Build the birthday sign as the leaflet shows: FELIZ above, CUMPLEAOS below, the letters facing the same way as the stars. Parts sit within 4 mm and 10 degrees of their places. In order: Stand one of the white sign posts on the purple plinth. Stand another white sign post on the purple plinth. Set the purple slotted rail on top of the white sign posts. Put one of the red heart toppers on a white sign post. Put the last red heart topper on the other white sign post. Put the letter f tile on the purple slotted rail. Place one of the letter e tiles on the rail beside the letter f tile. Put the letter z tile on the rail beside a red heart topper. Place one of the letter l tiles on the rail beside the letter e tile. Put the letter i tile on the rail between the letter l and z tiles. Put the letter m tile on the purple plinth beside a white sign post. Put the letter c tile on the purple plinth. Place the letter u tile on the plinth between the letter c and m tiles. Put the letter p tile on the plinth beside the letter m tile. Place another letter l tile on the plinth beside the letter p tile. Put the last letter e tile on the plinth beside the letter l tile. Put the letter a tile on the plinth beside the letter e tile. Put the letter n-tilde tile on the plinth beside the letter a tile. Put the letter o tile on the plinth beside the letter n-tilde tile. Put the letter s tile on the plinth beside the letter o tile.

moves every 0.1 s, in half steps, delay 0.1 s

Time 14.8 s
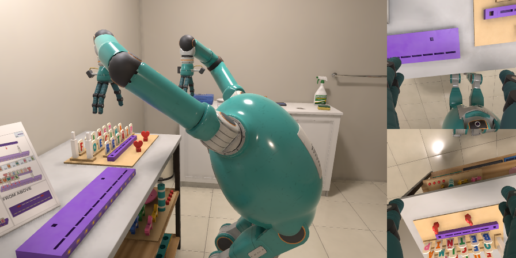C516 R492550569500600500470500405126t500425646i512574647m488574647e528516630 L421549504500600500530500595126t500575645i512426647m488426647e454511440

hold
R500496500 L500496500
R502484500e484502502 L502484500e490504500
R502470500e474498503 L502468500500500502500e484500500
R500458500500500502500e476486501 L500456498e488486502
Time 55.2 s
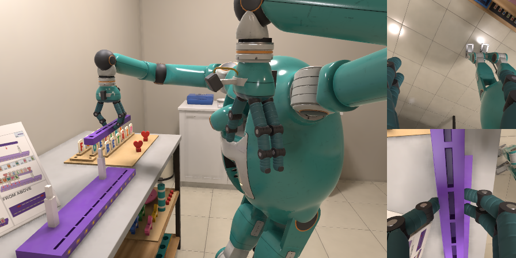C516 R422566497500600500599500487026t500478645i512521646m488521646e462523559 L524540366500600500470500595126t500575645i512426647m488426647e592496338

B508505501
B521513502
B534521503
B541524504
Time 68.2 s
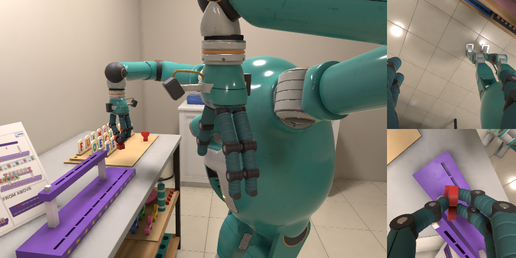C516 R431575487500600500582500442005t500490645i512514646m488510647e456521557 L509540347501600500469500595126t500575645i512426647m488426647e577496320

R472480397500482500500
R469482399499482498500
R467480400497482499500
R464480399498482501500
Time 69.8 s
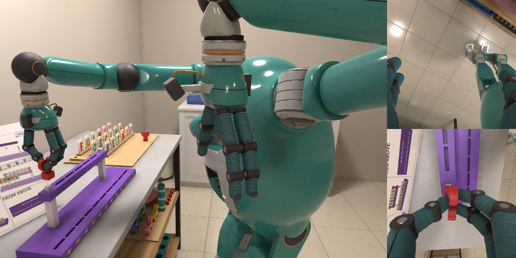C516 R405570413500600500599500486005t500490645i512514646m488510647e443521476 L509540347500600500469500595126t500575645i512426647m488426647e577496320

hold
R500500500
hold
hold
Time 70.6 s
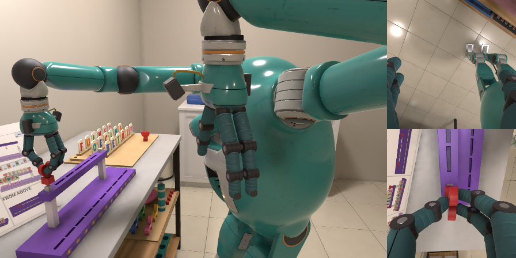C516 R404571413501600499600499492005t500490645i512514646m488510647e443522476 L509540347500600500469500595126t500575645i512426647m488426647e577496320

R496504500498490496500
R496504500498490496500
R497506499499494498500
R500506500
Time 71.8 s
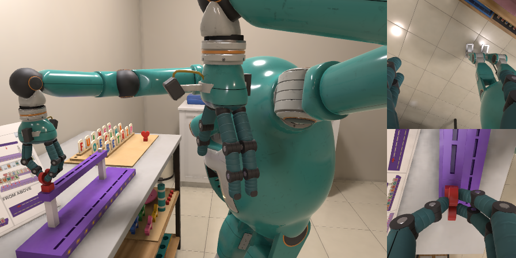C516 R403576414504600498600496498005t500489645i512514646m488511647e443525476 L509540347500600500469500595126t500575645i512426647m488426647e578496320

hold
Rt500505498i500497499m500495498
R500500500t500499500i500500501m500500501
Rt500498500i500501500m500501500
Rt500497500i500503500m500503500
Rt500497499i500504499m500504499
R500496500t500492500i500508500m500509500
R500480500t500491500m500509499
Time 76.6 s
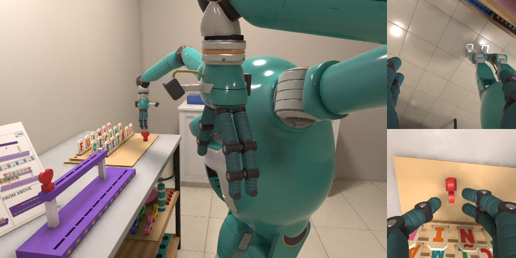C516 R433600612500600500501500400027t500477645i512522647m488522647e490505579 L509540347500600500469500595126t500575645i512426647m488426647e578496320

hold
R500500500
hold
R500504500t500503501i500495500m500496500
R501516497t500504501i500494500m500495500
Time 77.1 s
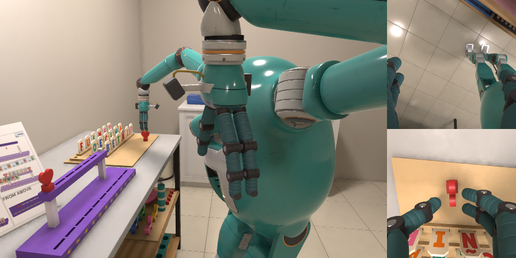C516 R433600613500600500501500400027t500477645i512522647m488522647e490506579 L509540347500600500469500595126t500575645i512426647m488426647e578496320

R504532495t500505500i500494500m500495500
R503536496t500506500i500494500m500495500
R502532499t500506500i500494500m500495500
R500520500t500505500i500494500m500495500
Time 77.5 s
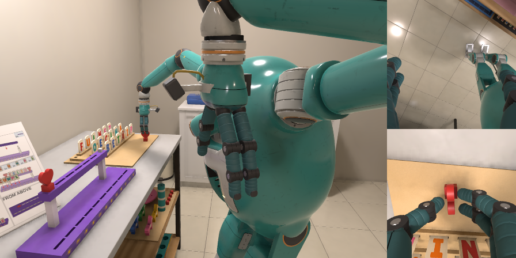C516 R434606612500600500501500400014t500484646i512514647m488516647e488509580 L509540347500600500469500595126t500575645i512426647m488426647e578496320

Rt500506500i500494500m500495500
Rt500506500i500494500m500495500
Rt500503499i500497499m500498499
Rt500506497i500494497m500495498
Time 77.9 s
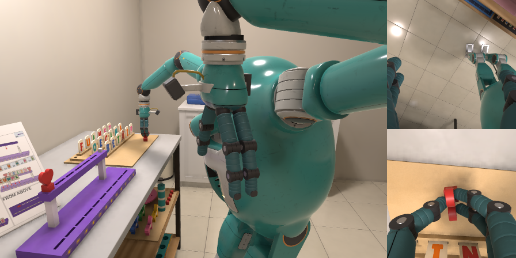C516 R434608612500600500501500400007t500487647i512510648m488512648e488509580 L509540347500600500469500595126t500575645i512426647m488426647e578496320

Rt500510494i500491495m500492496
R500496500t500511494
R500488500t500512495i500490496m500491496
R499476494500498500500
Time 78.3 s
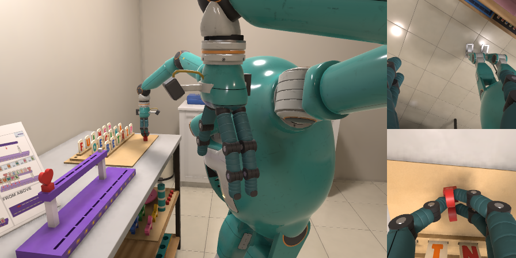C516 R434607612500600500501500400005t500488645i512510647m488511646e488509580 L509540347500600500469500595126t500575645i512426647m488426647e578496320

R497468486500494500500
R494464458500484500500
R490462433502476499500
R487462412500472500500
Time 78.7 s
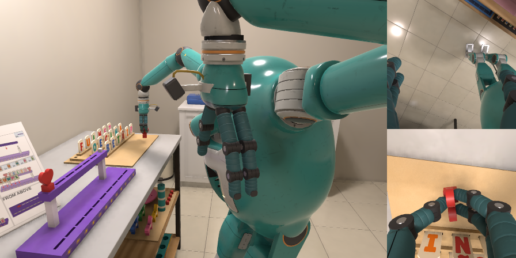C516 R433600606500600500510500400005t500488645i512510647m488511646e491502579 L509540347500600500469500595126t500575645i512426647m488426647e578496320

R485464404500470500500
R485466400500468500500
R485468400499468498500
R486468402499468498500
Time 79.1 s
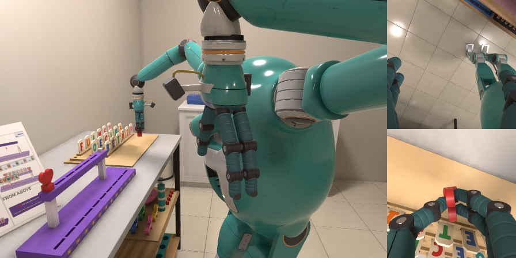C516 R429592585500600501532501405005t500488645i512510647m488511646e494496577 L509540347501600500469500595126t500575645i512426647m488426647e578496320

R485468400500468500500
R484468398500468500500
R484468398497468499500
R485468400497470499500
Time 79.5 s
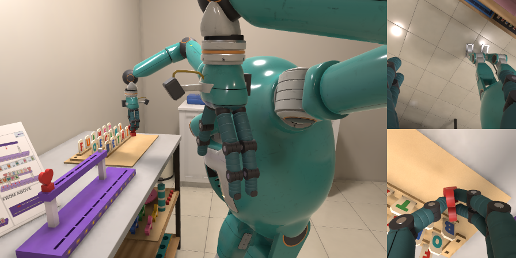C516 R426585563500600501554501416005t500488645i512510647m488511646e492497577 L509540347500600500469500595126t500575645i512426647m488426647e578496320

R483468401500470500500
R483468401500468500500
R485470400500468500500
R485470400499468498500e448540486
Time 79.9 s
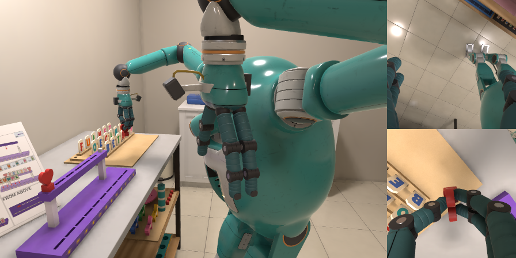C516 R422578538500600501574501433005t500488645i512510647m488511646e485504577 L509540347500600500469500595126t500575645i512426647m488426647e578496320

R485468400499468498500e439534477
R484466398500468500500e434538468
R485468400500470500500
R484470398499468498500
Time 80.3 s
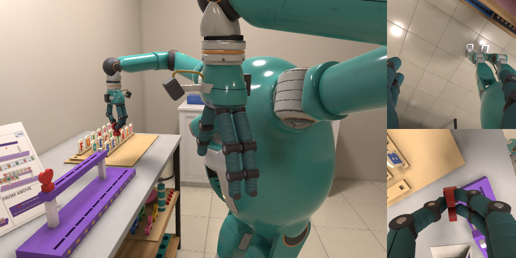C516 R419571519500600501587501450005t500488645i512510647m488511646e471513570 L509540347500600500469500595126t500575645i512426647m488426647e578496320

R484470398498468501500
R484470398498468501500
R486476402500470500500
R488498414500474500500
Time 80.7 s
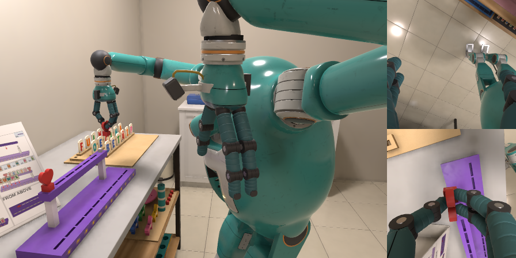C516 R416565497500600500596500472005t500488645i512510647m488511646e455519556 L509540347500600500469500595126t500575645i512426647m488426647e577496320

R490518433500478500500
R495532464500486500500
R497534490
R500522500
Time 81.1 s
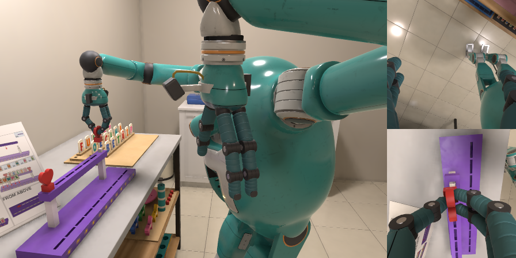C516 R414569485500600501599500486005t500488645i512510647m488511646e450523549 L509540347501600500469500595126t500575645i512426647m488426647e577496320

hold
hold
hold
R501504502499504498500
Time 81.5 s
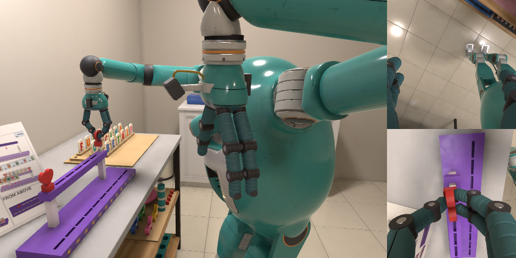C516 R414571485500600500599500485005t500488645i512510647m488511646e450524549 L509540347500600500469500595126t500575645i512426647m488426647e578496320

R502508504500508496500
R502508504500510496500
R503508501500508496500
R502506499
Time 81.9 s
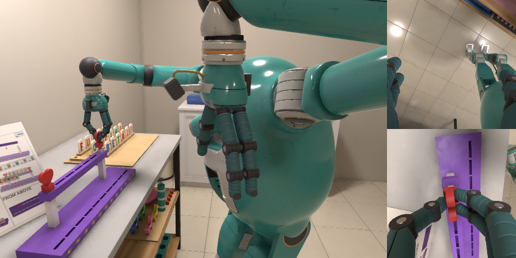C516 R415572486503600500598497480005t500488645i512510647m488511646e450525549 L509540347500600500469500595126t500575645i512426647m488426647e577496320

R500506500
R500508500e502496504
R500512500
R500512500
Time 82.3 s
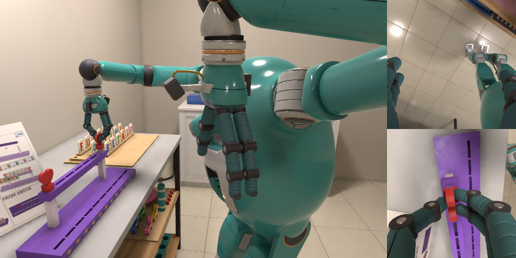C516 R415574486503600500598497479005t500488645i512510647m488511646e451524549 L509540347500600500469500595126t500575645i512426647m488426647e577496320

R500514500
R500512500
R500512500
hold
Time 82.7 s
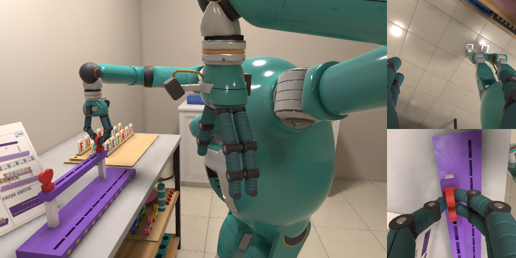C516 R415577486503600500598497479005t500488645i512510647m488511646e451526550 L509540347500600500469500595126t500575645i512426647m488426647e577496320

hold
Rt500509497i500492497m500494498
Rt500503499i500497499m500498499
R500500500t500499500i500501500m500501500
Rt500498500i500502500m500502500
Rt500497500i500503500m500503500
R500496500t500496500i500504500m500504500
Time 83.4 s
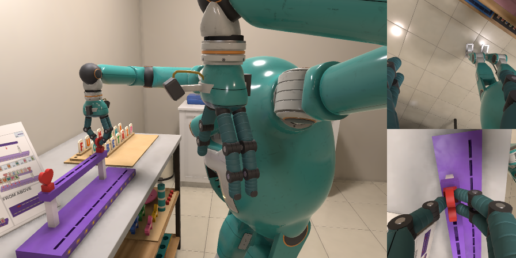C516 R415577486503600500598497479010t500486646i512512647m488513647e451526550 L509540347501600500469500595126t500575645i512426647m488426647e577496320

R500482500t500492500i500510500m500508500
R499462503m500506500
R496440506499500503500i500506499
R490428516501500506500
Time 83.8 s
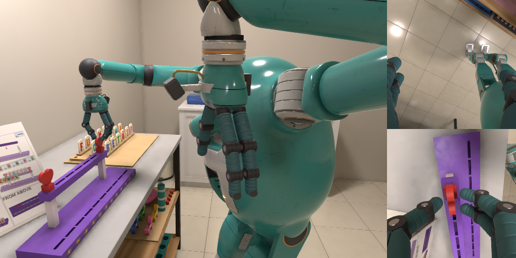C516 R414569486502600500598498479025t500478646i512521647m488520647e451523550 L509540347500600500469500595126t500575645i512426647m488426647e577496320

R474446545503498510500
R456476572501498511500
R447508585501498511500
R445526586502498513500
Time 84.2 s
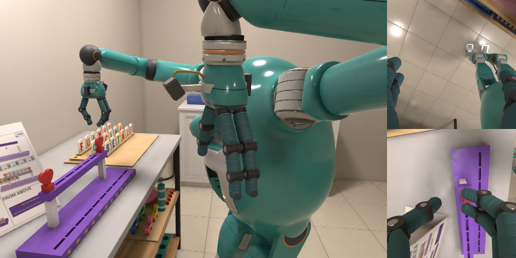C516 R406563499495600501598505481026t500478646i512521646m488521647e455519556 L509540347500600500469500595126t500575645i512426647m488426647e577496320

R446536584503496514500
R446536584503496514500e530498532
R446538584502498513500e524498526
R447538586502498513500
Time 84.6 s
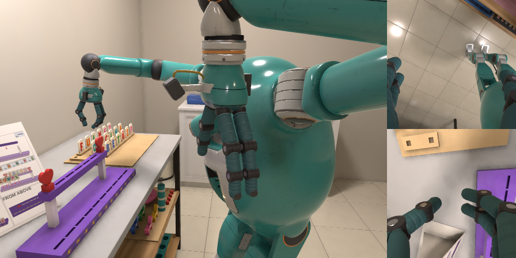C516 R394570518485599502597515483026t500478646i512521646m488521647e461519562 L509540347500600500469500595126t500575645i512426647m488426647e578496320

R449542585502498513500
R448536583503498514500
R448538583503498514500
R448538583503498514500
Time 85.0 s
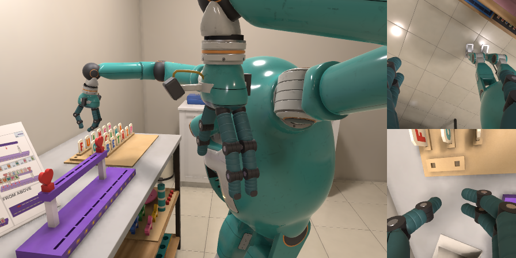C516 R381580539475597503596525485026t500478646i512521646m488521647e464521565 L509540347500600500469500595126t500575645i512426647m488426647e578496320

R448540583502498513500
R449542580502498513500
R452546577502498513500
R456550568502498513500
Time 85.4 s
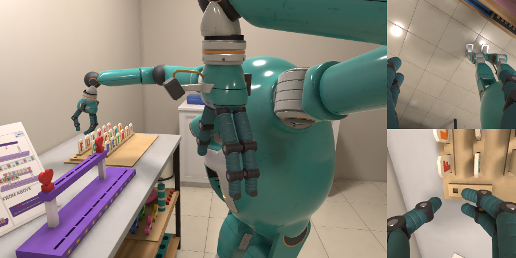C516 R371588554468595504594533487026t500478646i512521646m488521647e463527565 L509540347500600500469500595126t500575645i512426647m488426647e578496320

R471552544503498510500
R487554522501498506500
R495546507
R498536501501500502500
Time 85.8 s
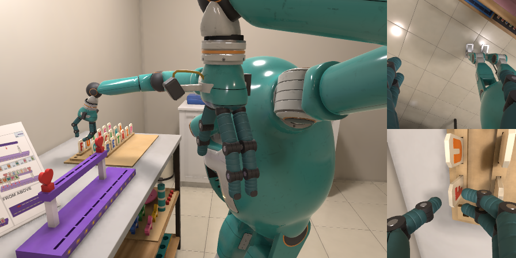C516 R367599561463593504592537489026t500478646i512521646m488521647e462533563 L509540347500600500469500595126t500575645i512426647m488426647e577496320

R499520498
R502508499
hold
hold
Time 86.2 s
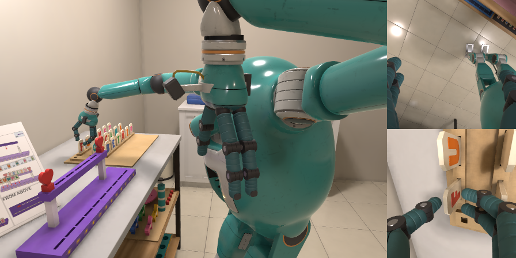C516 R367601560463593504592538489026t500478646i512521646m488521647e462534563 L509540347500600500469500595126t500575645i512426647m488426647e577496320

R495502498500502500500t500505499i500497500m500496500
R492504497t500506499i500496500m500495500
R494504496t500506500m500495500
Rt500505500i500496500m500495500
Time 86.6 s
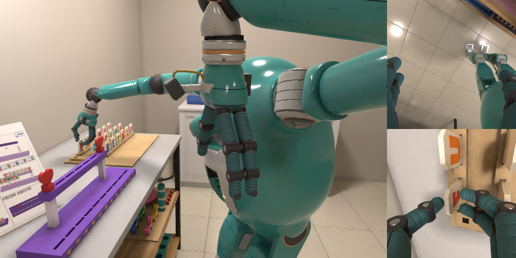C516 R365602560463593505592537488017t500483645i512518646m488516647e461535562 L509540347500600500469500595126t500575645i512426647m488426647e577496320

Rt500504500i500496500m500495500
Rt500505500i500496500m500495500
Rt500505500i500496500m500495500
Rt500505500i500496500m500495500
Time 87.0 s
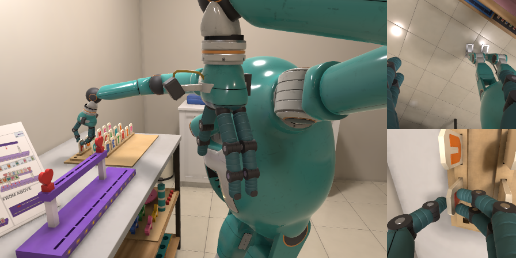C516 R365602560463593505592538488007t500488645i512514646m488511647e461535562 L509540347500600500469500595126t500575645i512426647m488426647e577496320

R503494501t500499500i500496500m500499500
R505490502t500499499i500496500
R511488499t500500499i500495500m500500499e510482511
R517486498t500505499i500499500m500497499
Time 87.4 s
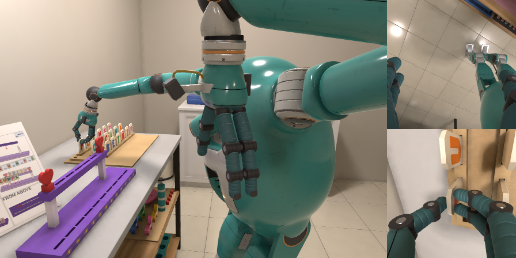C516 R367601560463593505592537488005t500488645i512510647m488511647e462533563 L509540347500600500469500595126t500575645i512426647m488426647e578496320

R520478499t500508498i500498499m500494498
R521478496t500510496i500496497m500492497
R514472493i500494497
R508468485499500498500t500508497m500492497
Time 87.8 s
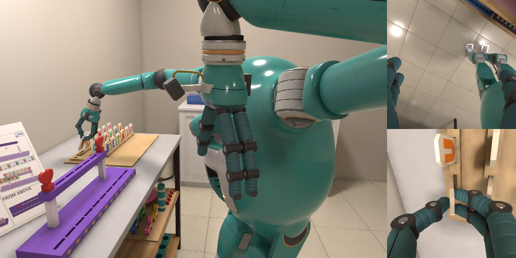C516 R371595559463593505592538488002t500491645i512510646m488509647e465529567 L509540347501600500469500595126t500575645i512426647m488426647e578496320

R511466461500500496500t500507497
R516466435499500494500
R522470415498500492500
R523474405498500492500
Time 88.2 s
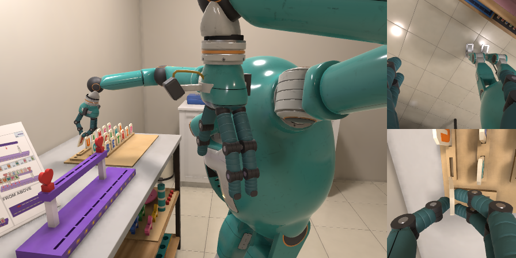C516 R374588547466594504593534488001t500491645i512510646m488509646e465526566 L509540347500600500469500595126t500575645i512426647m488426647e578496320

R523474400500500491500
R526474401500500491500
R526476401498500492500
R527478403498500492500
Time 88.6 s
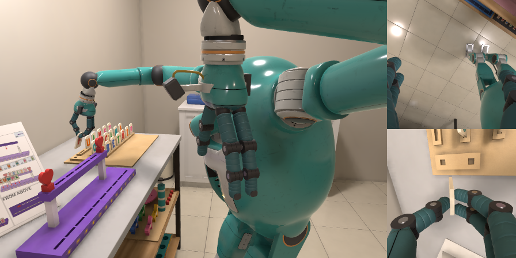C516 R380583525472596504595528488001t500491645i512510646m488509646e460525562 L509540347501600500469500595126t500575645i512426647m488426647e577496320

R524476402498500492500e468496465
R524476402500502491500
R526476401500500491500
R526476401498500492500
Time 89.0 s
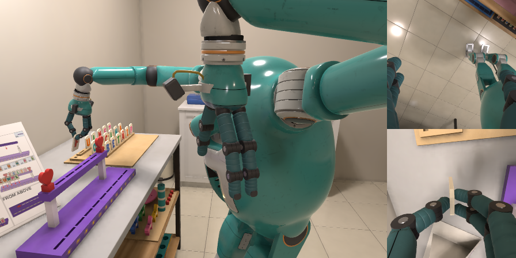C516 R386577501478598503597522487001t500491645i512510646m488509646e453525553 L509540347501600500469500595126t500575645i512426647m488426647e577496320

R526476401498500492500
R526476401497500490500
R526476401497500490500
R524476402500500491500
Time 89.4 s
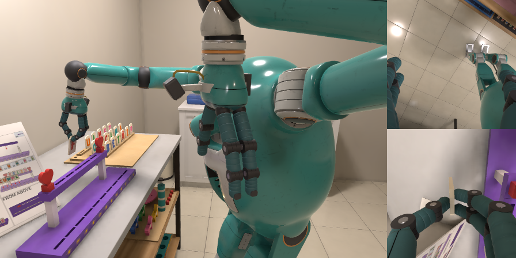C516 R391573482484599502598516487001t500491645i512510646m488509646e445526540 L509540347500600500469500595126t500575645i512426647m488426647e577496320

R526476401500500491500
R526476401498500492500
R526476401498500492500
R526476401498500492500
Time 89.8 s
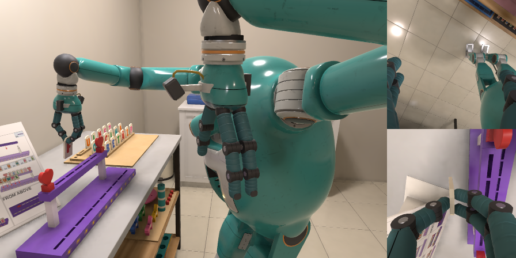C516 R397567461490600501599510486001t500491645i512510646m488509646e440525523 L509540347501600500469500595126t500575645i512426647m488426647e577496320

R526476401498500492500e488482414
R526478401499500494500e493470416
R526480401499500494500e496464414
R525486404498500492500
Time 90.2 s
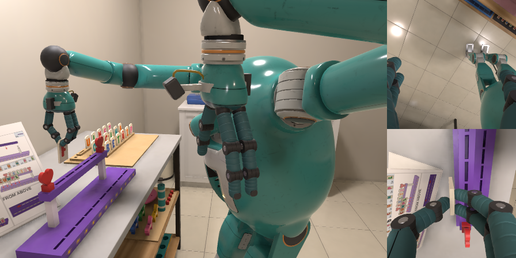C516 R403562437497600501599504486001t500491645i512510646m488509646e438519504 L509540347501600500469500595126t500575645i512426647m488426647e577496320

R522504419499500494500
R516524440499500494500
R509536469t500506498i500493497
R503534492
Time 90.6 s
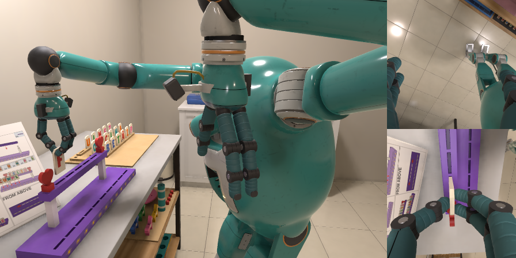C516 R406566426500600500599500486001t500491645i512510646m488509646e439521492 L509540347500600500469500595126t500575645i512426647m488426647e577496320

R500520500
R498506501
hold
hold
R496502500498496501500
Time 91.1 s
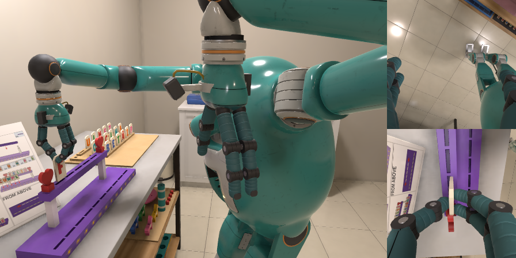C516 R406569426500600500599500486002t500490645i512510646m488509646e439522492 L509540347500600500469500595126t500575645i512426647m488426647e578496320

R492504502496494502500
R494504501496496500500
hold
R500504500
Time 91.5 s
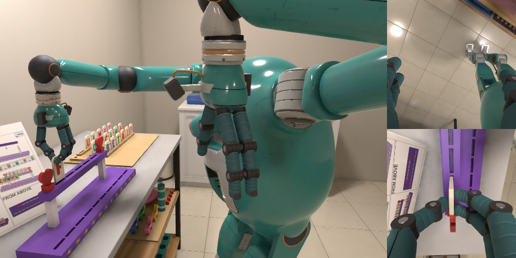C516 R405570426500600498599500489002t500490645i512510646m488509646e439523493 L509540347500600500469500595126t500575645i512426647m488426647e577496320

R500506500
R500508500
R500508500
R500510500
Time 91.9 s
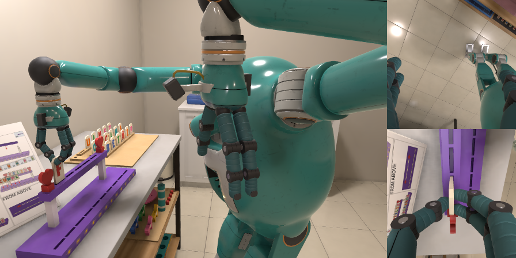C516 R405571426500600498599500489002t500490645i512510646m488509646e439524493 L509540347500600500469500595126t500575645i512426647m488426647e577496320

R500512500
R500512500501500502500
R500512500
R500508500
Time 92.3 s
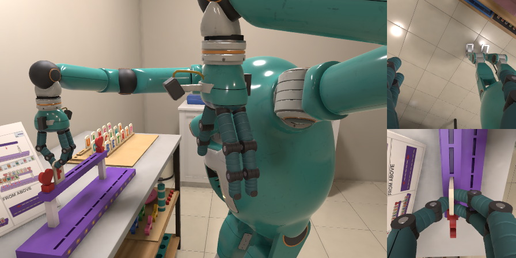C516 R405574426499600498599501489002t500490645i512510646m488509646e439525494 L509540347500600500469500595126t500575645i512426647m488426647e577496320

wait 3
Rt500506498i500496498m500495498
R500500500t500502499i500499499m500498499
Rt500499500i500501500m500501500
Rt500498500i500502500m500502500
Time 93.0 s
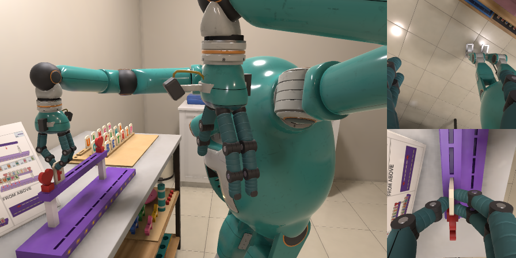C516 R405574426499600498599501489004t500489646i512511646m488510647e439525494 L509540347501600500469500595126t500575645i512426647m488426647e577496320

R500498500t500497500i500503500m500503500
R500494500t500496500i500504500m500504500
R500480500t500492500i500507501m500508500
R501464502
R500440509
